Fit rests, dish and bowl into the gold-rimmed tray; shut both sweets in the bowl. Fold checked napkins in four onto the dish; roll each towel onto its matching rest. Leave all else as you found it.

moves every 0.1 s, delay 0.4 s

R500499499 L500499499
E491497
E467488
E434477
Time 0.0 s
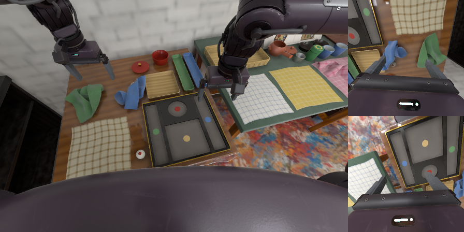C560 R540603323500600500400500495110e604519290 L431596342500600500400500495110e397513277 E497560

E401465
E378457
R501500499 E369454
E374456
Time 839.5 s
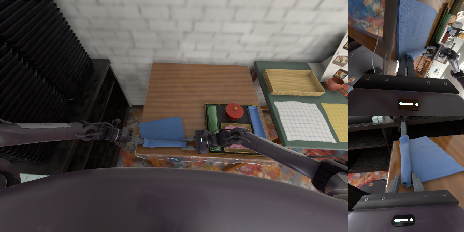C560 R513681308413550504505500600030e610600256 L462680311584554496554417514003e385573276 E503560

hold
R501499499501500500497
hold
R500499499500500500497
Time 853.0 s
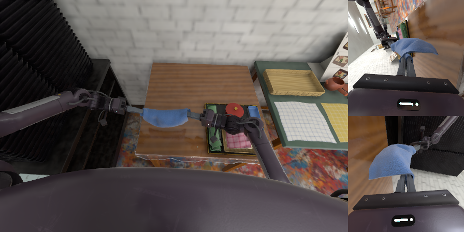C560 R515646334407515535479403488005e586620237 L464645337594533495470591528003e384574275 E503560

R500506501487503500500 L500507500484494501500
R500507500486503500500 L500506501484494501500
R500508500484504501500 L500507500484494502500
R500508501484504501500 L500506501484494502500
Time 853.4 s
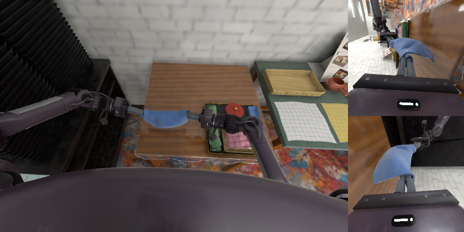C560 R515649335409522535480403510005e584621238 L463649338594534495466594501003e386576276 E503560

R500507501484503501500 L500507500484494502500
R500507500485503501500 L499507500484494501500
R500507500485503501500 L500507500484494501500
R500507500485503501500 L500507500484494502500
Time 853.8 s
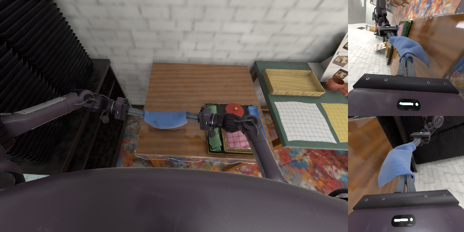C560 R515653336410529533482407533005e583621239 L463652339594534496466591475003e387579277 E503560

R500507500486503500500 L500507501484494502500
R500506500489503500500 L500506500487495501500
R500503500492502500500 L500504499491496501500
R500501499495501500500 L500501499495498501500
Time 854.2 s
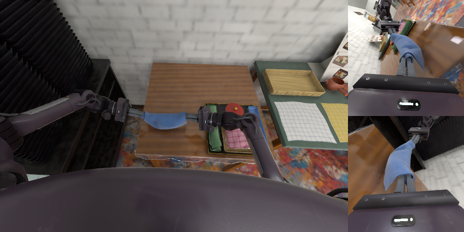C560 R514656337411535530485417554005e582621242 L463656339594535495467581450003e390581278 E503560

hold
hold
hold
hold
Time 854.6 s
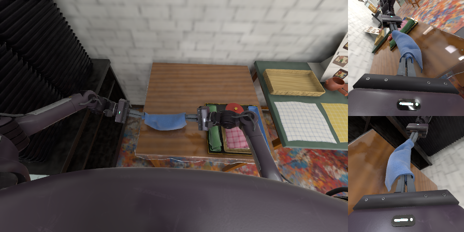C560 R514658337412540527488427567005e581621245 L462658339593536496470570435003e391584278 E503560

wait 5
R501501500497501500500 L500501499497499500500
R500502500493502501500 L500502500493497501500
R500503501489502501500 L500503501490496501500
R500504501487502501500 L499504501489495501500
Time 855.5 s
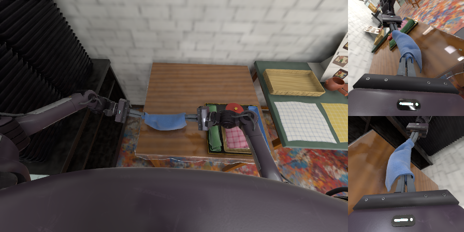C560 R514658337412540527488427567005e581621245 L462658340593536495470570435003e392584279 E503560

R499505501486503501500 L499505501488495502500
R499504501485503500500 L499505501487495502500
R500505500485503500500 L499504500488495501500
R500505500486503501500 L499504499489495501500
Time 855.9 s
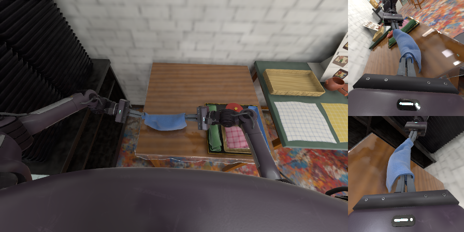C560 R514660337413542524490436576005e580621247 L462660340593536495473561426003e393585280 E503560

R499506498487503501500 L500506498488495502500
R499507496487503500500e504496510 L500507496488495502500e510510503
R500508495488503500500e505496509 L499508495488495502500e511512502
R501508495489503500500 L499509494487495501500e510510502
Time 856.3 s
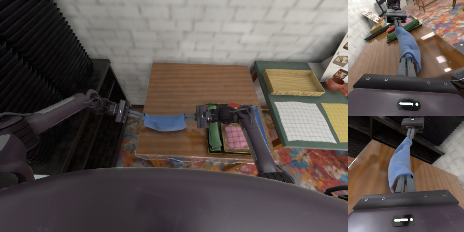C560 R513662338413546518494454589005e579620252 L461662341593537496478546414003e395586281 E503560

R499509493488503501500 L499509492488495501500e507508501
R498510491486503501500 L499509490489495502500e505509498
R499511488487503500500 L498510488490496502500e505509496
R499512486489502500500 L498511485491496502500e502509495
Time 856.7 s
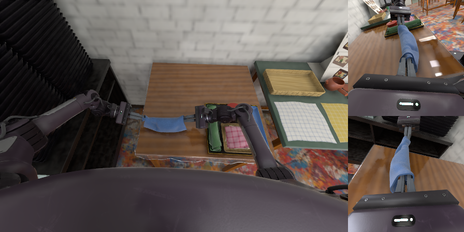C560 R513666337414549513499472596005e580619256 L461666340592539496484529406003e398590280 E503560

R499511484490502501500 L498510484492496501500e500506492
R499510484491502501500 L498510484493497501500e499505492
R499510483493501500500 L499509484495498501500e498505492
R499509483495501500500 L499508483496498501500
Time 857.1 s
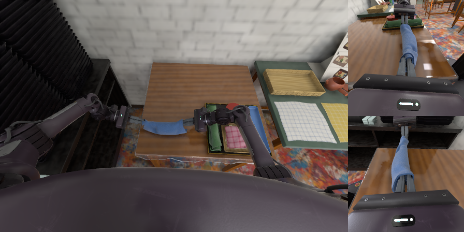C560 R512671333414550507503491600005e578619257 L460670335592540496490512401003e399594279 E503560

R499507483496501500500 L499508482496498501500
R500507483496501500500 L499507482497499500500
R501505486 L500505486
R501504490499500500500 L500503491499499500500e502506494
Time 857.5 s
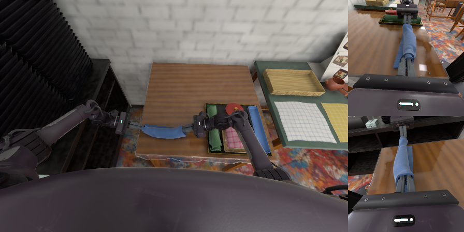C560 R511676326413550503505503600005e577620254 L459675329591541496494503400003e398597274 E503560

R501502495499500500500 L500501494
hold
hold
hold
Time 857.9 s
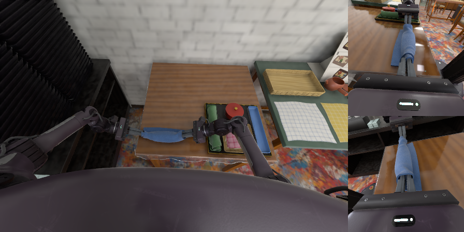C560 R510678320413550502506507600005e577621250 L459678323591540496495499400003e397598270 E503560

hold
L500501499500500501510
L500502499500500501507
hold
L501500499500500500500
hold
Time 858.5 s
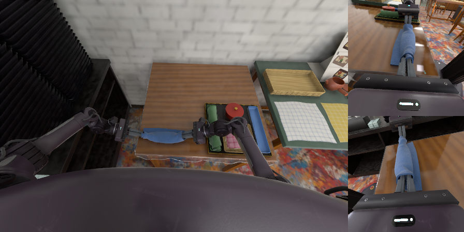C560 R510679319413550502506508599005e577621249 L459679322591540496496499400003e397599268 E503560

hold
R500499499
hold
hold
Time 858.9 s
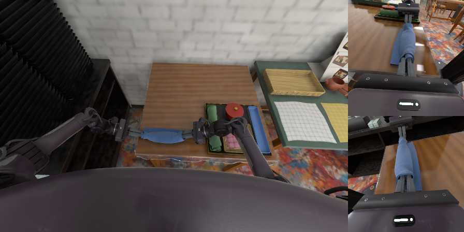C560 R510679319413550502506508599005e577621249 L459679322591541496496499400010e397599268 E503560

hold
L498499499
L495498499
L493497500
L491497500
L490496499
L490495499
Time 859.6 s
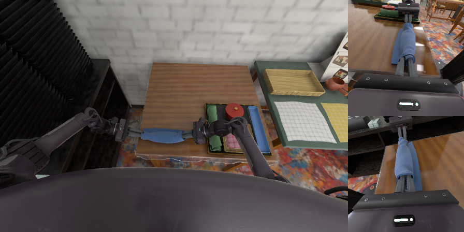C560 R510679319413550502506508599005e577621249 L458679322591541496496498400010e397599268 E503560

L491494499
L492494500
L495494499
L497496499
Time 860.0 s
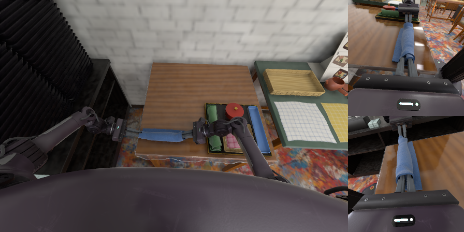C560 R510679319413550502506508599005e577621249 L455678322591541496496499400010e396598269 E503560

hold
L500498499
hold
hold
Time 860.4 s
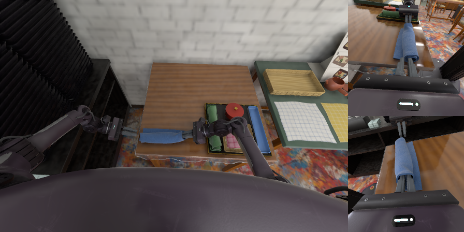C560 R510679319413550502506508599005e577621249 L451676322591541496496499400010e395596269 E503560

hold
L501498498503502501506
L500496496507503503500
L498494495510504505500
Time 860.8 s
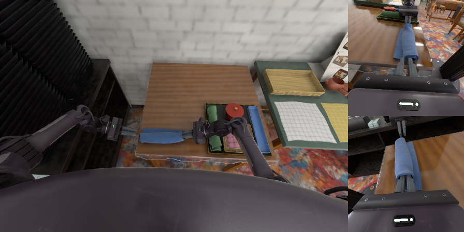C560 R510679319413550502506508599005e577621249 L450676322591541496496499400010e395596269 E503560

L498492495512506505500
L498492495513507505500
L498492495512507506500
L498492495512507506500
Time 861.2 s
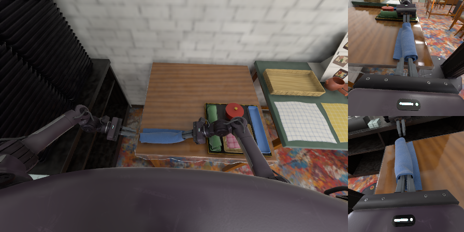C560 R510679319413550501506508599005e577621249 L450675321590544496493505400016e393595267 E503560

L498492495512507506500
L498493494512508505500
L498492495512508505500
L499494495509506504500
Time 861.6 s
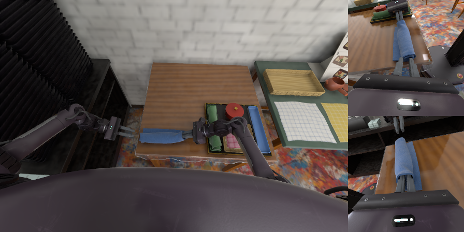C560 R510679319413550502506508599005e577621249 L449672320585552496481522404016e387591262 E503560

L499496497509506503500
L500498498519514501500
L501498499530523499500
L501498499535528498500
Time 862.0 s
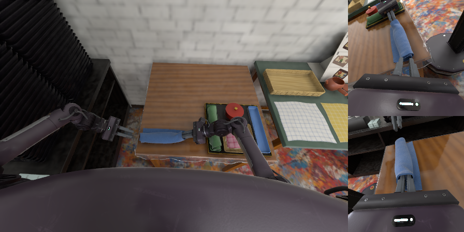C560 R510679319413550502506508599005e577621249 L447669318580560496468537413016e383586258 E503560

L500499499536528499500
L500500499536528498500
L501499499536529498500
L501499499537528498500
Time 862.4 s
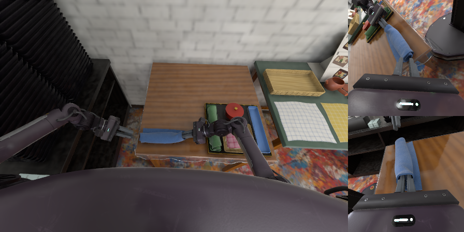C560 R510679319413550502506508599005e577621249 L447668317579561496449562441016e381584257 E503560

L501499499536528498500
L500499499536528499500
L501499500537528499500e498492506
L501499499537529498500
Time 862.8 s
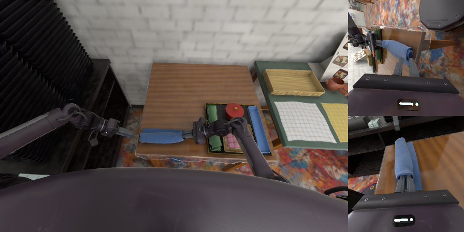C560 R510679319413550502506508599005e577621249 L447668317579561496439579506016e381581259 E503560

L500499499536529498500
L500499499536528498500
L501499499537528498500
L501499499537528498500
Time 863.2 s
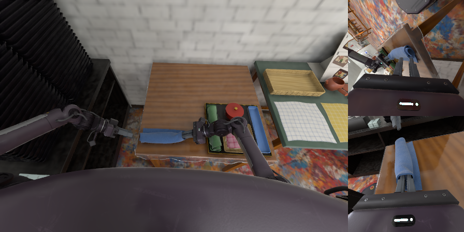C560 R510679319413550502506508599005e577621249 L447668317579562496458558569016e380578260 E503560

L501499499536528499500
L501499499536528499500
L501499499536529498500
L500500499536528498500
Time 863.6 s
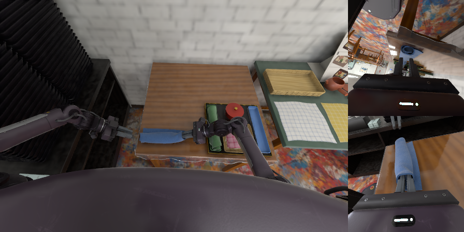C560 R510679319413550502506508599005e577621249 L447668317579561496497510599016e379576261 E503560

L500500499537528498500
L501499499537528498500
L501499499536528498500
L501499499536529499500
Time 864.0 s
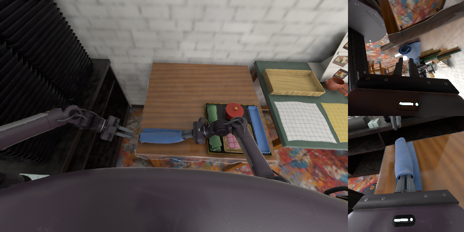C560 R510679319413550502506508599005e577621249 L447668317579561496538458582016e379574262 E503560

L501499499536529499500
L501499499537528498500
L501499499537528498500
L500499499536528498500
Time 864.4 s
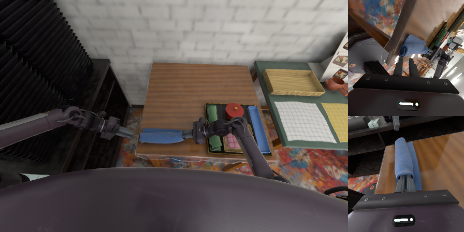C560 R510679319413550502506508599005e577621249 L447668317579561496560425527016e379573263 E503560

L501499500534527498500
L501502498523518496500
L503504498512509494500
L503506497509506492500
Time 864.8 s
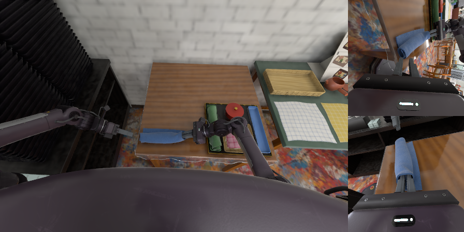C560 R510679319413550502506508599005e577621249 L447668317579562496555428457016e378571264 E503560

L503507497510507490500
L503509496511507489500
L504509496511506488500
L504508496512506488500
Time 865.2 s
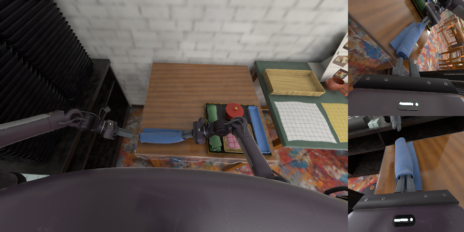C560 R510679319413550502506508599005e577621249 L448670317582557496536443426016e379572265 E503560

L504508496512506489500
L504509497512505489500
L504509497512504489500
L504506497509503491500
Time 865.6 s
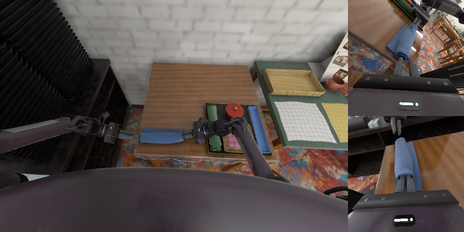C560 R510679319413550502506508599005e577621249 L449674316590543496519452414016e382577268 E503560

L503504498506502494500
L501501499504500497500
hold
L501499499500500500500
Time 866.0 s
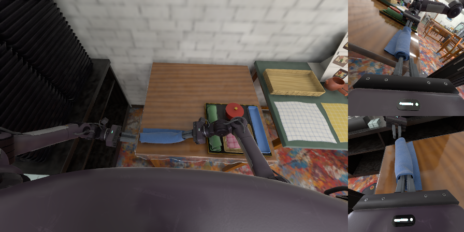C560 R510679319413550502506508599005e577621249 L450678315596528495505466406016e387585271 E503560

hold
hold
hold
L501499499496499500506
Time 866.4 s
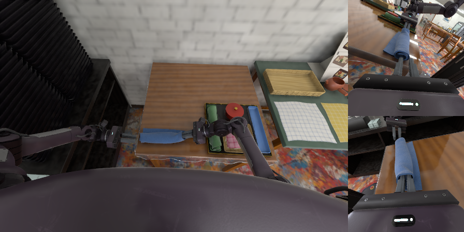C560 R510679319413550502506508599005e577621249 L450679314597524496503470405016e389588271 E503560

L502499499491498500500
L503498500487497500500
L503498501485496499500
L502498500483496499500
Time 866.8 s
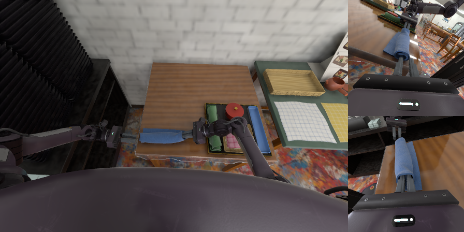C560 R510679319413550502506508599005e577621249 L451679314597524495503469405016e390588271 E503560

L503498500483496499500
L503497500483496500500
L503498500483497500500
L503497501483497499500
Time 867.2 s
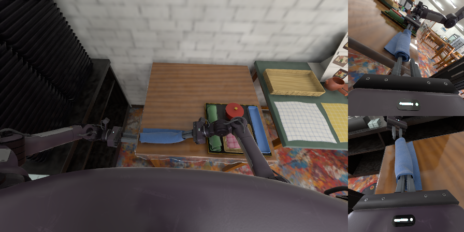C560 R510679319413550502506508599005e577621249 L451678315597522495507450413022e390589271 E503560

L503497501483497499500
L503498500483497499500
L503498500483496499500
L503498500483497500500
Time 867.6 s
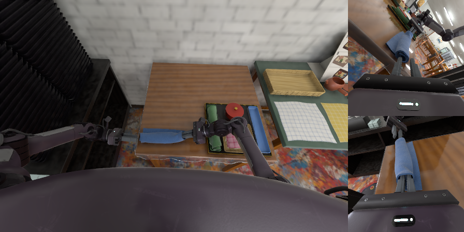C560 R510679319413550502506508599005e577621249 L452678315598520495511429430022e392591271 E503560

L503498500483497500500
L503497501483497499500
L503498500483498499500
L503498500487498499500
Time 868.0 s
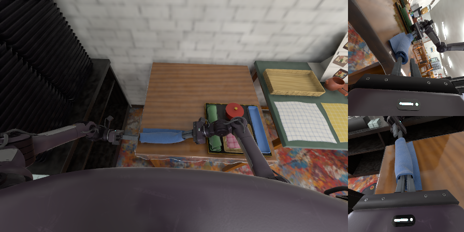C560 R510679319413550502506508599005e577621249 L453677316598517495513413452022e393593272 E503560

L502498499491499500500
hold
L501499499499500500500
hold
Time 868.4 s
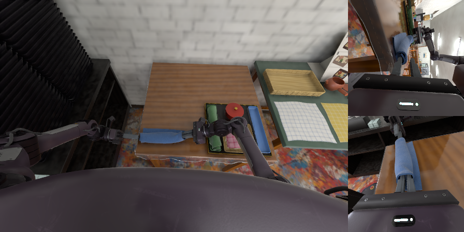C560 R510679319413550502506508599005e577621249 L454676316599514495513404476022e395594273 E503560

hold
hold
L502499499
L504500499
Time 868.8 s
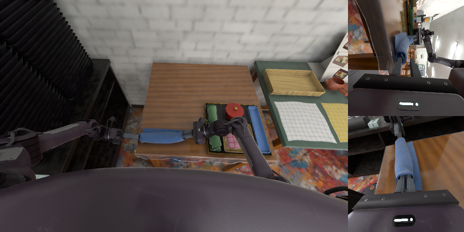C560 R510679319413550502506508599005e577621249 L454676316599514495513402482022e396594274 E503560

L507500499
L508500499
L507499498
L506499498
hold
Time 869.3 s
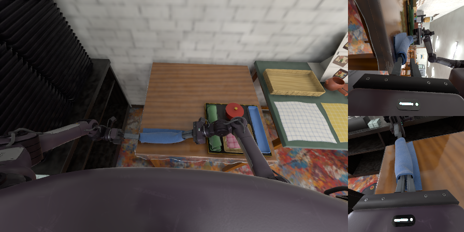C560 R510679319413550502506508599005e577621249 L455676316599514495513402482022e396595274 E503560

hold
hold
L500499499504500500500
L500499498509501500500
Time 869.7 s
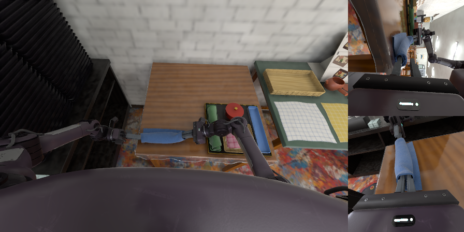C560 R510679319413550502506508599005e577621249 L458676316599514495513402482022e396595273 E503560

L501499497513502499500
L501499497516502499500
L500500497518502499500
L500500497518502499500
L501500497517503499500
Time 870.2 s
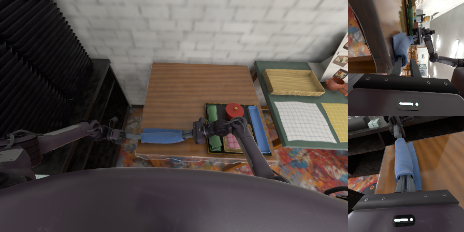C560 R510679319413550502506508599005e577621249 L458677316599514495512404476022e396595272 E503560

L500500496517503500500
L500500497517502500500
L500500497517502499500
L501500497518502499500
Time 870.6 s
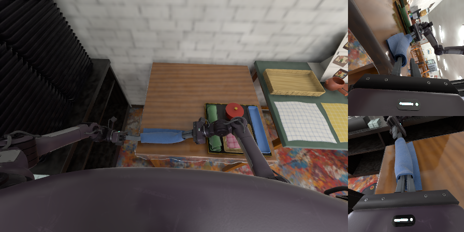C560 R510679319413550502506508599005e577621249 L458677315599514495510413451022e394594271 E503560

L500500497518502499500
L500501497517503499500
L501501498517503499500
L501501498518502499500
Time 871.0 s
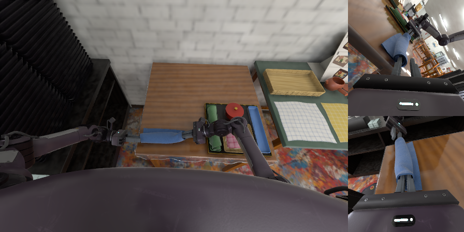C560 R510679319413550502506508599005e577621249 L458677314599514495507429430022e393593271 E503560

L500501497517502499500
L500501498517502499500
L501501499517502500500
L501501498514502500500
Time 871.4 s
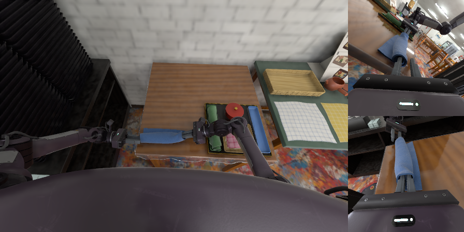C560 R510679319413550502506508599005e577621249 L458678313599514495503450413022e393593271 E503560

L500500499509502499500
L500500499504501500500
hold
hold
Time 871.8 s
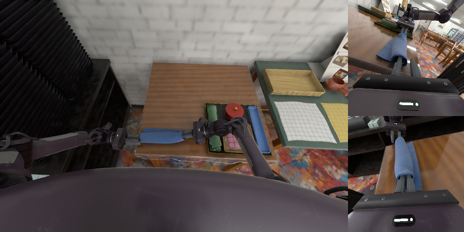C560 R510679319413550502506508599005e577621249 L457679313599514495499474403022e393593270 E503560

L501499499500500500500
hold
hold
L498499499496499500500
